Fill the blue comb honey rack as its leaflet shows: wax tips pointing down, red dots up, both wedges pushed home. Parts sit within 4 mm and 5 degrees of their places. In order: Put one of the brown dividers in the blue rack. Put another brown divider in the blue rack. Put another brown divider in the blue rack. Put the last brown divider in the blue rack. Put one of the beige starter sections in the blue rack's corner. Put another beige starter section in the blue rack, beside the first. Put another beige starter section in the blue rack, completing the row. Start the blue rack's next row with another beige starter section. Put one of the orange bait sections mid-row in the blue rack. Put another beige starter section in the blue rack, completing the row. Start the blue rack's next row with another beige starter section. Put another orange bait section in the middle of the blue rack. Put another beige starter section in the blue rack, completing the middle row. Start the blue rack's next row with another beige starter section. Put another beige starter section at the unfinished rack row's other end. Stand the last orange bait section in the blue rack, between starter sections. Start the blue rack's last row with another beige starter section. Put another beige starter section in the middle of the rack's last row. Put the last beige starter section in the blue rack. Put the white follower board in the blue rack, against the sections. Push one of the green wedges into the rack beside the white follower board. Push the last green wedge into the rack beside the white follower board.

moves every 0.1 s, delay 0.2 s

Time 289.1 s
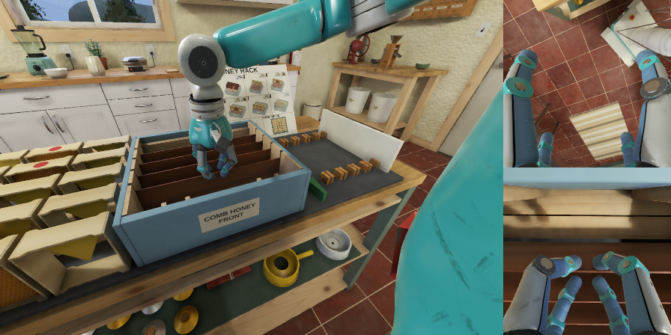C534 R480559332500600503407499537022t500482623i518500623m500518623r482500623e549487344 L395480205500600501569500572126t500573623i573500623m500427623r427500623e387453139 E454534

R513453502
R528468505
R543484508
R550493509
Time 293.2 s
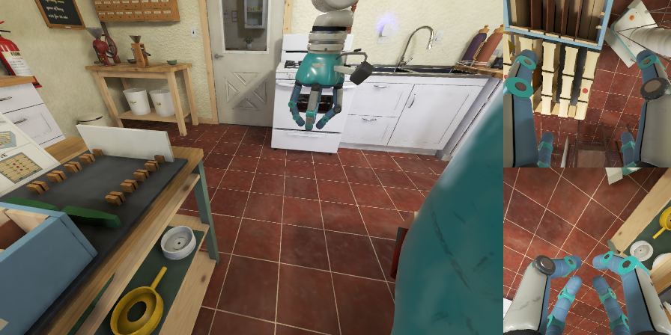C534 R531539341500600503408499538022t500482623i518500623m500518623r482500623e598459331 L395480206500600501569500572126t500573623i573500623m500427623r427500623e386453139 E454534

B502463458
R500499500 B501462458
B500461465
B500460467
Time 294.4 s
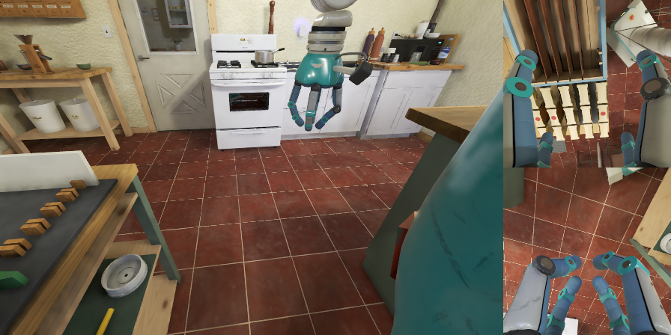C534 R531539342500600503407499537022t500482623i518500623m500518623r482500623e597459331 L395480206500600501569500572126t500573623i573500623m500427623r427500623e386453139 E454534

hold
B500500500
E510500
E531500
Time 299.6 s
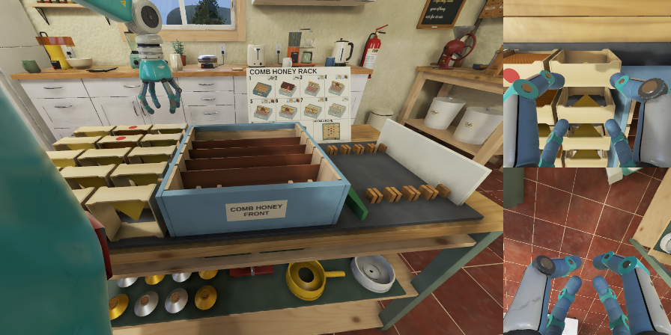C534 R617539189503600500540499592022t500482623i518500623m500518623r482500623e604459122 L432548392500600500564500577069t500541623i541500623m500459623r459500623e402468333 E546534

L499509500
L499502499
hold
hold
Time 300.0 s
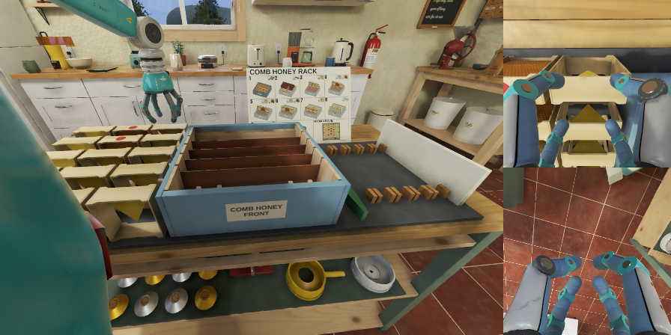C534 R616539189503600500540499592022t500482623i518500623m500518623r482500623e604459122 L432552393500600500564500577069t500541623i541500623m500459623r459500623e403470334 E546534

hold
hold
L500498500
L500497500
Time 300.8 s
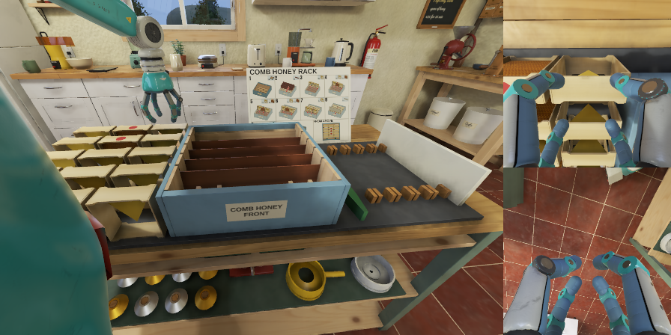C534 R617539189503600500540499592022t500482623i518500623m500518623r482500623e604459122 L432552393500600500564500577069t500541623i541500623m500459623r459500623e403470334 E546534

L500501500500499500500
L501504501
L501510501500499500500
L500516501
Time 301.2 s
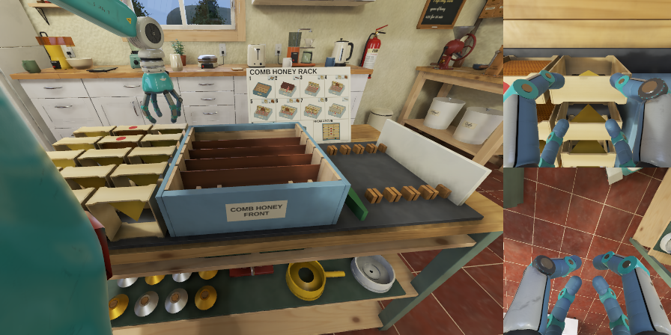C534 R617539189503600500540499592022t500482623i518500623m500518623r482500623e604459122 L432553393500600500564500577069t500541623i541500623m500459623r459500623e403471334 E546534

L499516500
L500512499
L500506499
hold
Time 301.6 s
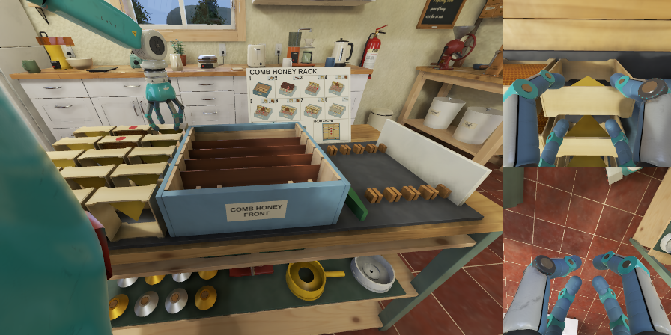C534 R616539189503600500540499592022t500482623i518500623m500518623r482500623e604459122 L432560394500600500563500578069t500541623i541500623m500459623r459500623e404475335 E546534

hold
Lt500496500i496500500m500504500r504500500
Lt500491500i493500500m500507500r507500500
Lt500497500i496500500m500504500r504500500
Lt500497500
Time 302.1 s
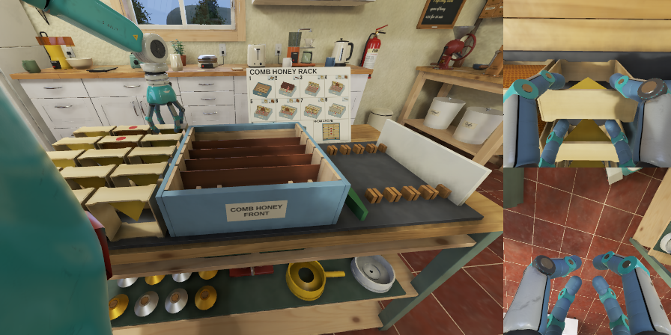C534 R617539189503600500540499592022t500482623i518500623m500518623r482500623e604459122 L432561393500600500563500578063t500538623i538500623m500462623r462500623e404475335 E546534

Lt500495500i495500500m500505500r505500500
hold
L499499500t500498500
Lt500497499i497500499m500504499r504500499
L500498500
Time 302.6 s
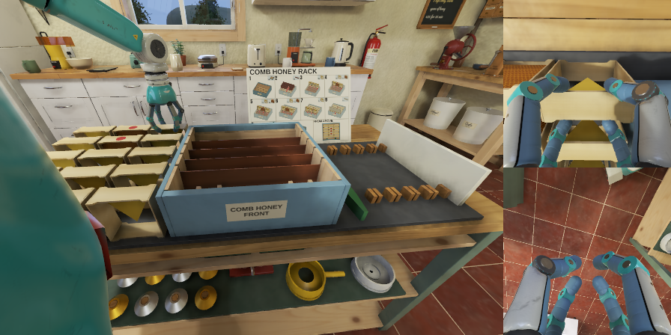C534 R617539189503600500540499592022t500482623i518500623m500518623r482500623e604459122 L432560394500600500563500578055t500534624i534500623m500465623r465500623e404475335 E546534

L500490500m500503499r503500499
L500480500
L500465500
L500453500
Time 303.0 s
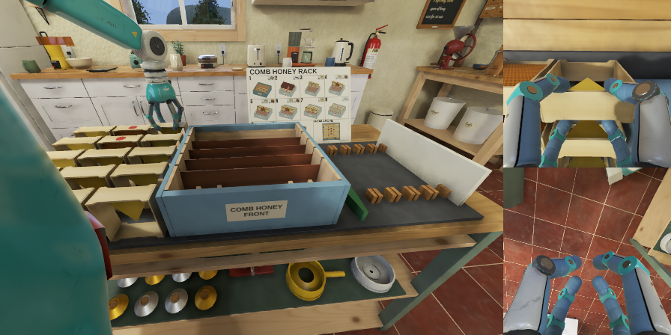C534 R616539189503600500540499592022t500482623i518500623m500518623r482500623e604459122 L432557394500600500563500578055t500534623i534500623m500466623r465500623e404473334 E546534

L502447498
L506447496
L517453492501500500500
L529461486502500500500
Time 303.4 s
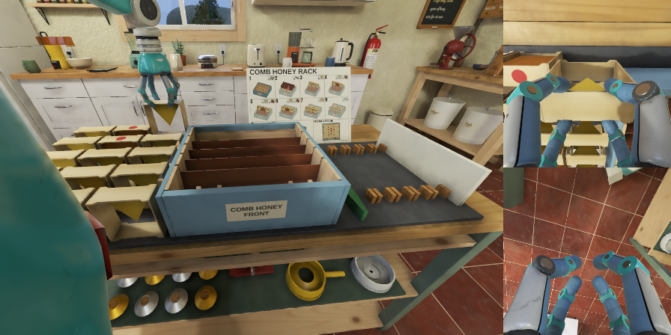C534 R617539189503600500540499592022t500482623i518500623m500518623r482500623e604459122 L433535393500600500563500578055t500534623i534500623m500466623r465500623e400462331 E546534

L539474481504500501500
L545487478505500501500
L547495477504500500500
L546498477504500500500
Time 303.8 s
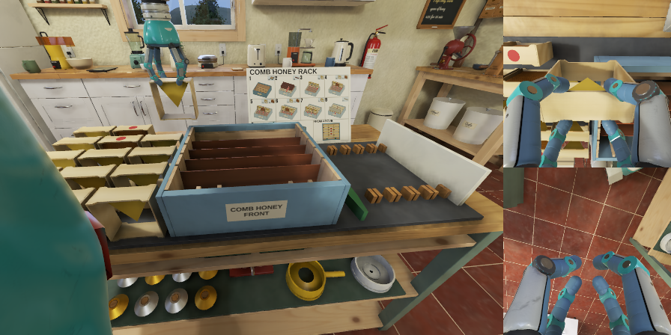C534 R617539189503600500540499592022t500482623i518500623m500518623r482500623e604459123 L450523385499600506563496577055t500534623i534500623m500466623r465500623e401458331 E546534

L541500480504500500500
L532502484503500500500
L518507490
L508511495
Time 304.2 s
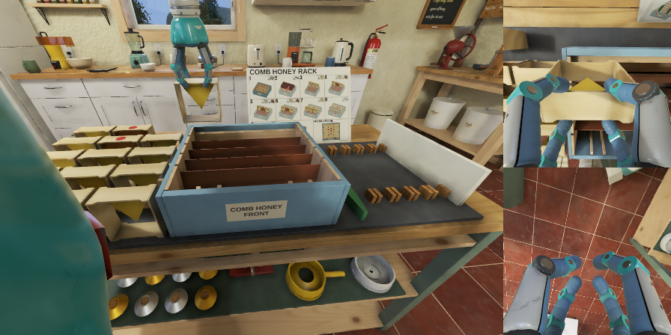C534 R616539189503600500540499592022t500482623i518500623m500518623r482500623e604459122 L467524377498599512563492577055t500534623i534500623m500466623r465500623e406462335 E546534

L502508498
hold
hold
L499501499499501499500
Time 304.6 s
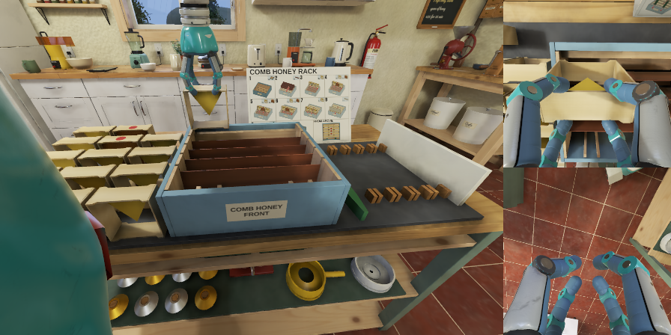C534 R616539189503600500540499592022t500482623i518500623m500518623r482500623e604459122 L470527376499599512563492577055t500534623i534500623m500466623r465500623e407464336 E546534

L499504499
L499507499
L499510499
L498511500
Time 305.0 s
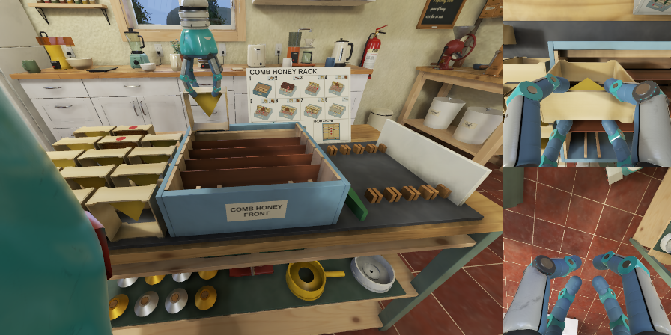C534 R617539189503600500540499592022t500482623i518500623m500518623r482500623e604459122 L469529375499599511564492577055t500534623i534500623m500466623r465500623e407465336 E546534

L498511501
L497510501
L497508500
L498505499499500500500
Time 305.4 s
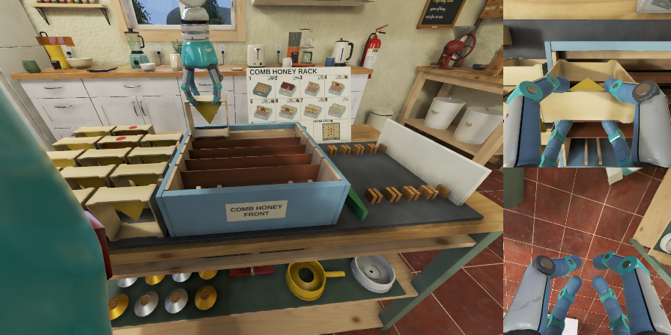C534 R617539189503600500540499592022t500482623i518500623m500518623r482500623e604459122 L469535376499599511564492577055t500534623i534500623m500466623r465500623e407466336 E546534

L499503499497500500500
L500502502494500499500
L499503506493500499500
L499508507494500499500
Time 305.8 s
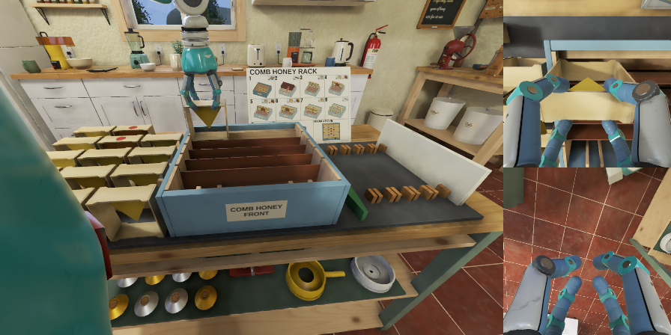C534 R617539189503600500540499592022t500482623i518500623m500518623r482500623e604459122 L468537376500600506564495577055t500534623i534500623m500466623r465500623e408468337 E546534

L499514505495500500500
L499524503
L499532501e507513504
L499533500
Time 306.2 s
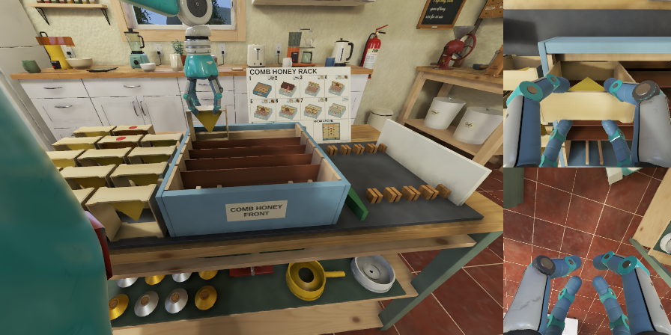C534 R616539189503600500540499592022t500482623i518500623m500518623r482500623e604459122 L468544378500600499564501577055t500534623i534500623m500466623r465500623e411473338 E546534

L500529499
L499519499
L499509499t500498499i498500500
Lt500499500i499500500m500501500r501500500
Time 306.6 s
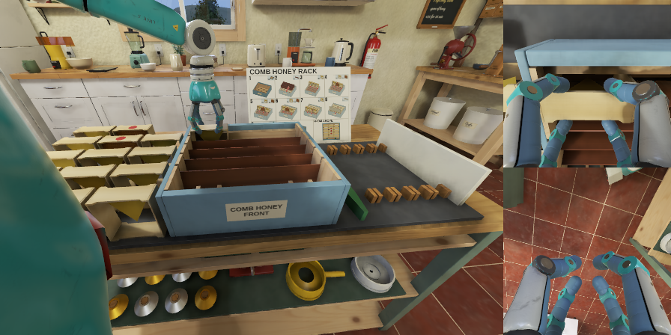C534 R616539189503600500540499592022t500482623i518500623m500518623r482500623e604459122 L468557378500600499564501577055t500534623i534500623m500466623r465500623e413478339 E546534

Lt500501500i501500500m500499500r499500500
Lt500502500i502500500m500497500r497500500
L500499499t500503500i504500500m500496500r496500500
Lt500504500i504500500m500496500r496500500
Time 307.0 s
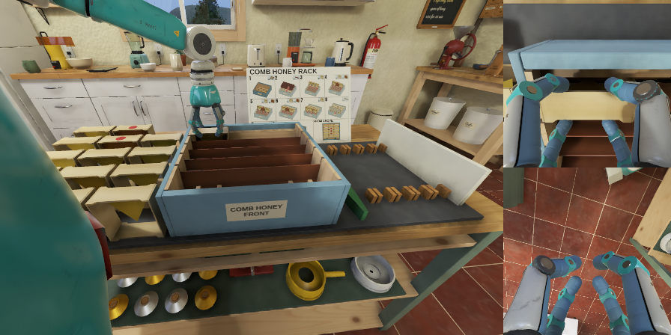C534 R617539189503600500540499592022t500482623i518500623m500518623r482500623e604459122 L468558378500600499564501577057t500535624i535500623m500465623r464500623e413479339 E546534

Lt500503500r498500500
Li501500500
hold
hold
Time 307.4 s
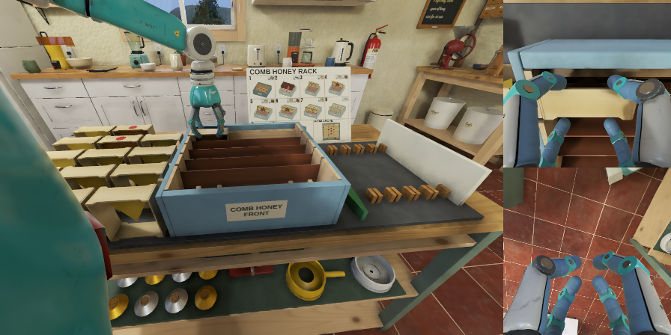C534 R617539189503600500540499592022t500482623i518500623m500518623r482500623e604459122 L468558378500600499564501577064t500539624i539500623m500461623r461500623e413479339 E546534

L499491500t500502500i502500500m500498500r498500500
L497482500
L486474501
L473473502
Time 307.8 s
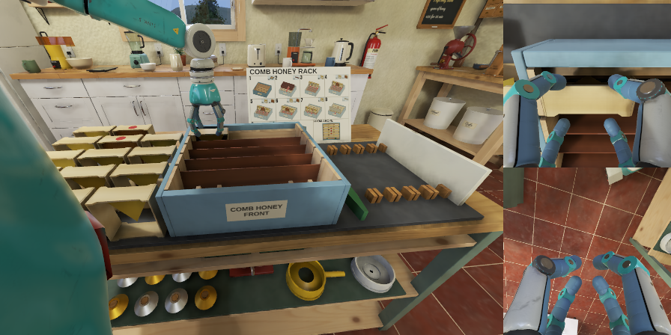C534 R616539189503600500540499592022t500482623i518500623m500518623r482500623e604459122 L468554378500600499564501577067t500540623i540500623m500460623r460500623e412477339 E546534

L460482504r499500500
L451494505
L448499505
L448499505
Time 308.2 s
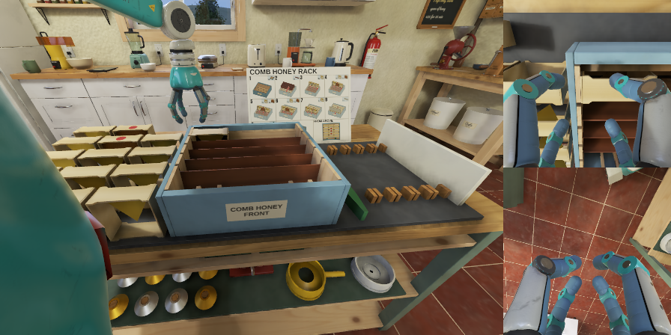C534 R617539189503600500540499592022t500482623i518500623m500518623r482500623e604459122 L452547380500600499564500577068t500541623i540500623m500459623r459500623e403468334 E546534

L448499505
L447499504
L448499504
L448499505
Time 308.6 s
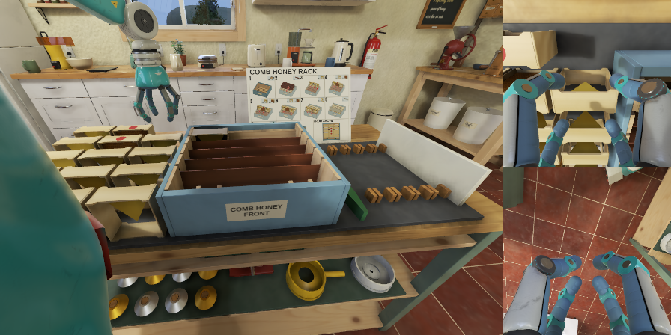C534 R617539189503600500540499592022t500482623i518500623m500518623r482500623e604459122 L429547382500600499564500577068t500541623i540500623m500459623r459500623e396460328 E546534

L448500505
L448499505
L448499505501499500500
L448499505
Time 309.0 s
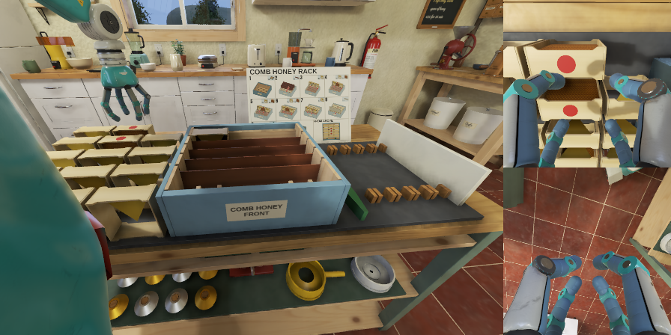C534 R617539189503600500540499592022t500482623i518500623m500518623r482500623e604459122 L406547385500600499564500577068t500541623i540500623m500459623r459500623e393457324 E546534

L448500504
L451501504
L459506503
L470512502
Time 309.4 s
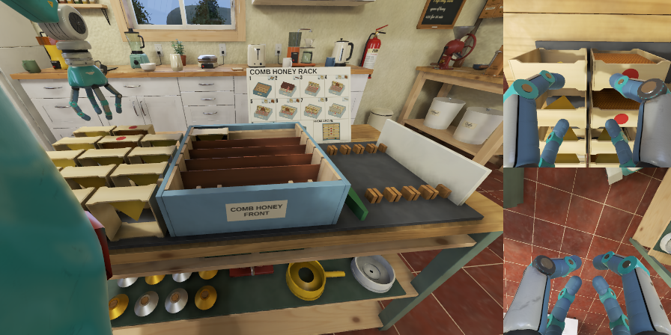C534 R617539189503600500540499592022t500482623i518500623m500518623r482500623e604459122 L383548387501600500563500578068t500541623i540500623m500459623r459500623e392460324 E546534

L483516501500500501500
L493516501
L498509500
hold
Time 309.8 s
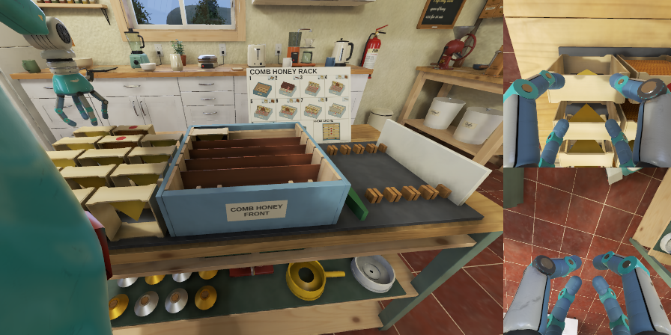C534 R617539189503600500540499592022t500482623i518500623m500518623r482500623e604459122 L375554388500600500563500577068t500541623i540500623m500459623r459500623e392468326 E546534

hold
L500501501
L500504502500501500500
L501508501
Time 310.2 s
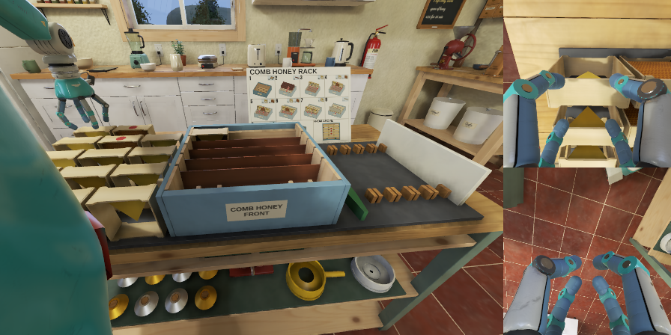C534 R617539189503600500540499592022t500482623i518500623m500518623r482500623e604459122 L374555388500600500563500578068t500541623i540500623m500459623r459500623e392469326 E546534

L501511501
L500509500
L500506500
hold
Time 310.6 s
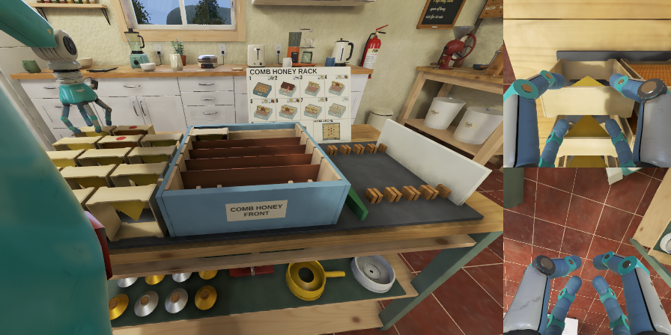C534 R617539189503600500540499592022t500482623i518500623m500518623r482500623e604459122 L375560389500600500564500577068t500541623i540500623m500459623r459500623e393473327 E546534

hold
Lt500495500i496500500m500504500r504500500
Li490500500m500510500r510500500
Lt500494500i495500500m500507500
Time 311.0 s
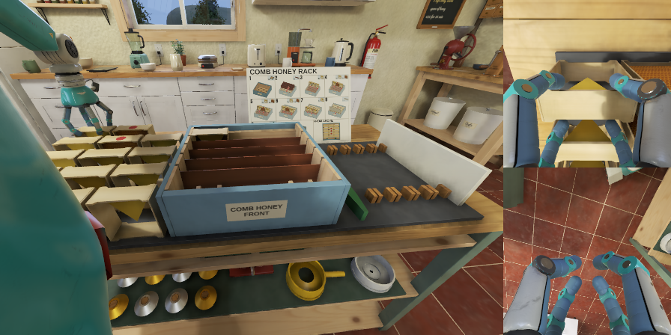C534 R617539189503600500540499592022t500482623i518500623m500518623r482500623e604459122 L375560389500600500564500577067t500540624i540500623m500460623r460500623e393474327 E546534

Lt500494500i495500500m500505500r505500500
Lt500497500i501500500m500499500r501500500
Lt500497499i495500499m500504499r503500499
L499498499t500498499m500505499r504500499
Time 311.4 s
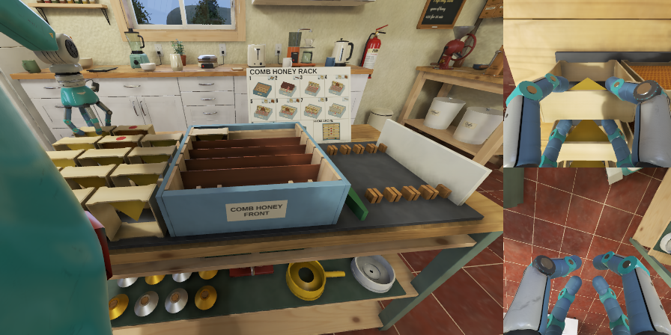C534 R617539189503600500540499592022t500482623i518500623m500518623r482500623e604459122 L375560389500600500564500577057t500535624i535500623m500465623r466500623e393473327 E546534

L499491499
L500481500
L500465500
L500453500
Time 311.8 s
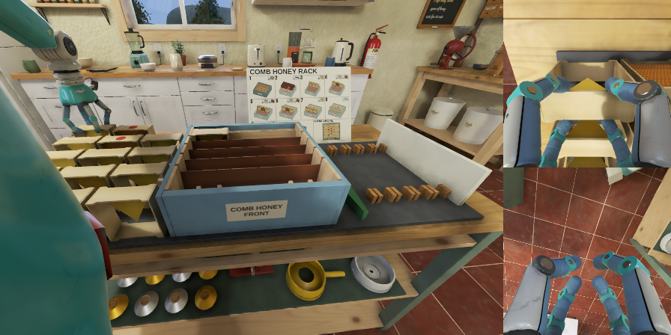C534 R617539189503600500540499592022t500482623i518500623m500518623r482500623e604459122 L375557389500600500564500577056t500535623i534500623m500466623r466500623e393470327 E546534

L501447500
L505447500
L517454499
L530462498501500500500
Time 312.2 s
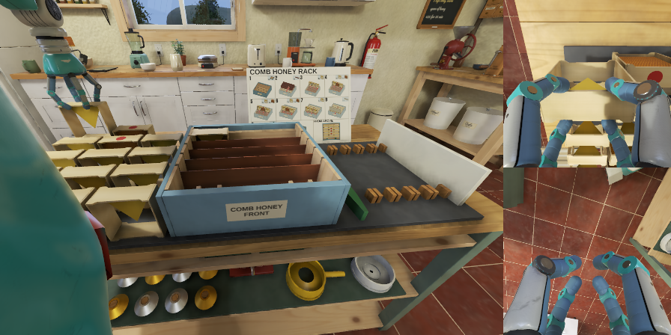C534 R617539189503600500540499592022t500482623i518500623m500518623r482500623e604459122 L376535388500600500564500577056t500535623i534500623m500466623r466500623e392456323 E546534

L542477496
L550490495501500500500
L553497495502500500500
L553499496
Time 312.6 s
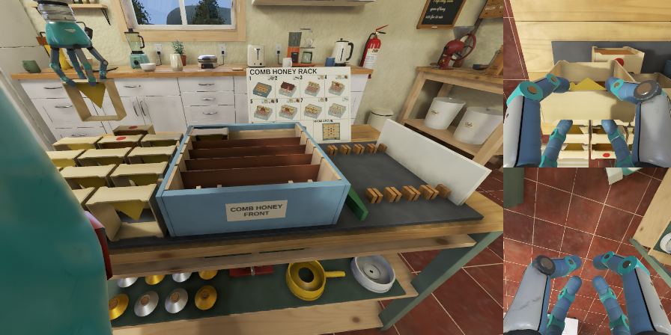C534 R617539189503600500540499592022t500482623i518500623m500518623r482500623e604459123 L393524387499600502564499577056t500535623i534500623m500466623r466500623e392445319 E546534

L552499495501500499500
L552499495501500499500
L553499495501500500500
L553499495502500500500
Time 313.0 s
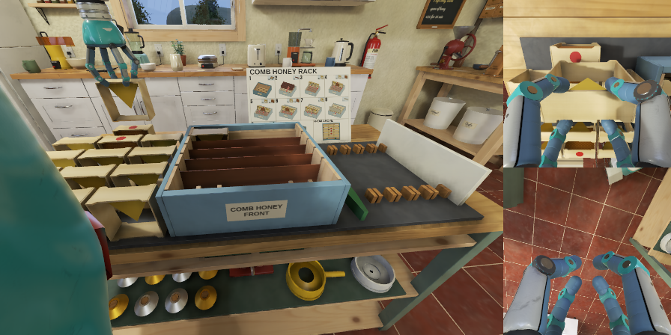C534 R616539189503600500540499592022t500482623i518500623m500518623r482500623e604459122 L417524385499600504564497577056t500535623i534500623m500466623r466500623e393445319 E546534

L553499495
L553499495501500499500
L552499495502500500500e513524519
L552499495502500500500e517525520
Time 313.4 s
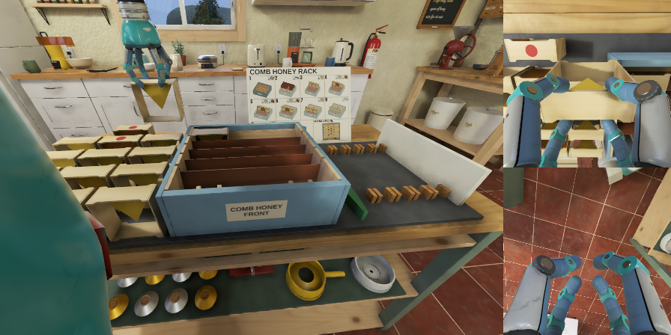C534 R617539189503600500540499592022t500482623i518500623m500518623r482500623e604459122 L440524383499600506564496577056t500535623i534500623m500466623r466500623e395455326 E546534

L554498495e521528521
L552500494501500500500
L552499495502500500500
L553499495502500500500
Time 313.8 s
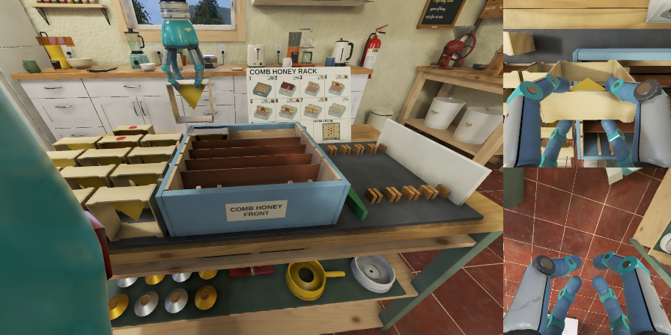C534 R617539189503600500540499592022t500482623i518500623m500518623r482500623e604459122 L464525381499600509564494577056t500535623i534500623m500466623r466500623e405467335 E546534

L552498495502500500500
L550499495
L541501495501500500500i497499499r504499499
L530502496
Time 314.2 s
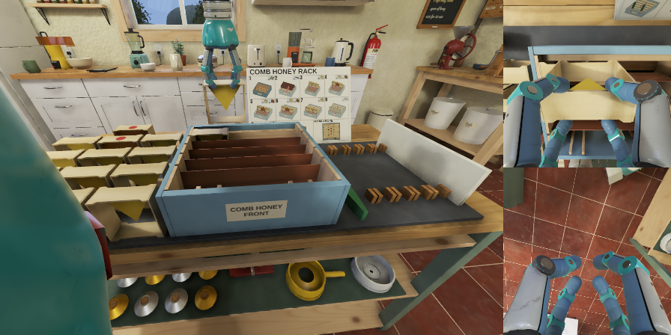C534 R616539189503600500540499592022t500482623i518500623m500518623r482500623e604459122 L487525379499599511564492577056t500535623i534500623m500466623r466500623e422476342 E546534

L518506498501500500500
L508510499
L502507499
hold
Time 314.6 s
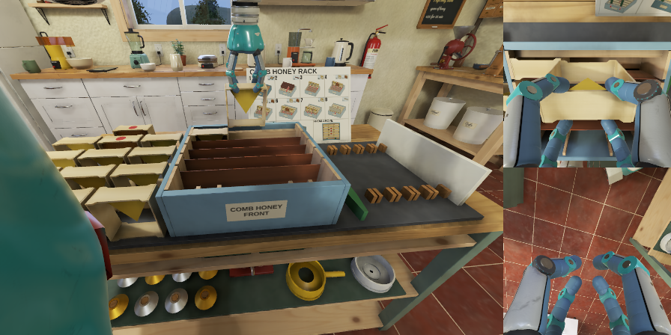C534 R616539189503600500540499592022t500482623i518500623m500518623r482500623e604459122 L496528378498599512564492577056t500535623i534500623m500466623r467500623e430479344 E546534

hold
hold
L500499499500501500500
hold
L500503499500501500500i497499499r503499499
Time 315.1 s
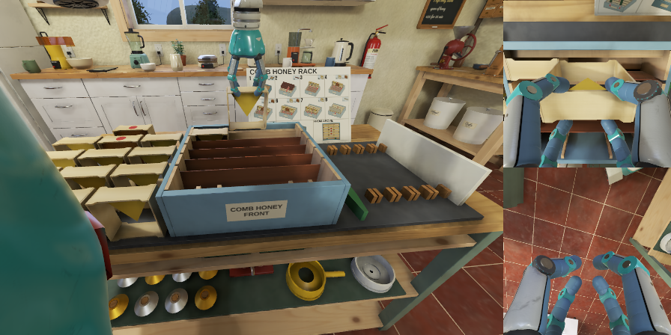C534 R617539189503600500540499592022t500482623i518500623m500518623r482500623e604459122 L496529378499599512564492577056t500535623i534500623m500466623r467500623e430480344 E546534

L499508500i497499499r503499499
L498511501i497499500r503499500
L497512502
L497511501
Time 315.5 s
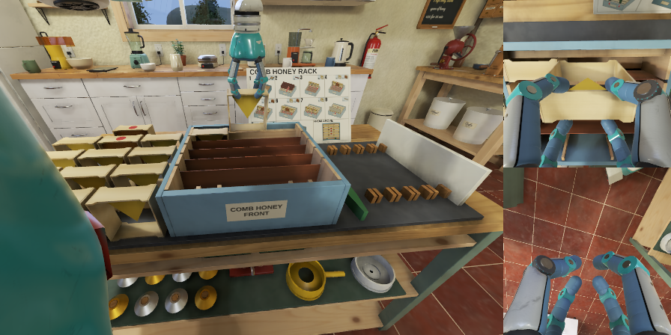C534 R616539189503600500540499592022t500482623i518500623m500518623r482500623e604459122 L496531378499599512565492576056t500535623i534500622m500466623r467500623e430481344 E546534

L497508499
L498504498499500499500
L499502498497500499500
L499502502495500499500
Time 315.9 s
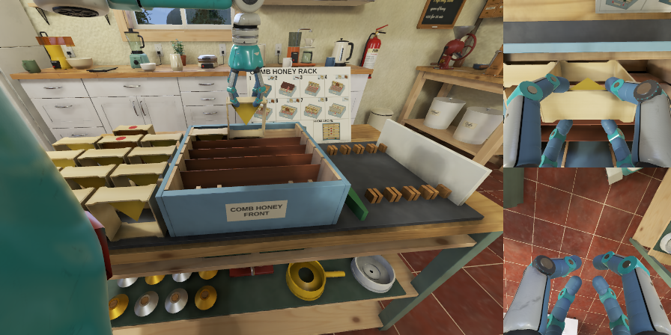C534 R616539189503600500540499592022t500482623i518500623m500518623r482500623e604459122 L495536378499599512565492576056t500535623i535500623m500466623r467500623e429483344 E546534

L499503507493500499500
L500507507493500500500
L500514505495500500500
L499524503
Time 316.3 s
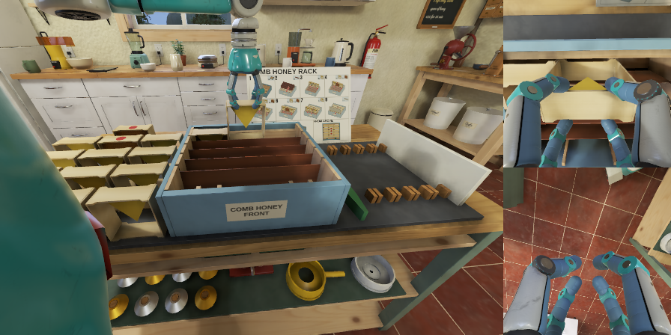C534 R616539189503600500540499592022t500482623i518500623m500518623r482500623e604459122 L495538380500600503565498576056t500535623i535500623m500466623r467500623e432485344 E546534

L498532501
L499533499i496499499r503499499
L500530499i496499499r503499499
L500519499
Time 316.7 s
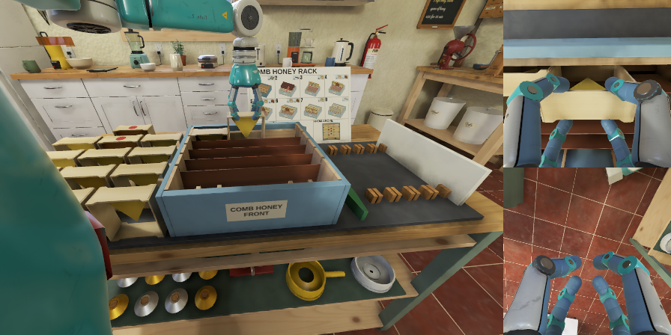C534 R616539189503600500540499592022t500482623i518500623m500518623r482500623e604459122 L495550381500600500565500576056t500535623i535500623m500466623r467500623e434491343 E546534

L499509499t500499500i498499500m500503500r502499500
Li499500500m500501500r501500500
Lt500501500i501500500m500499500r499500500
Lt500502500i502500500m500498500r498500500
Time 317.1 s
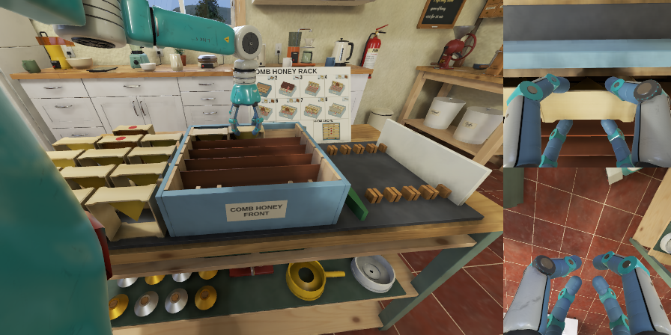C534 R616539189503600500540499592022t500482623i518500623m500518623r482500623e604459122 L495558381500600500565500576056t500535623i534500623m500466623r466500623e434493343 E546534

Lt500504500i504500500m500496500r496500500
hold
hold
Lm500498500r497500500
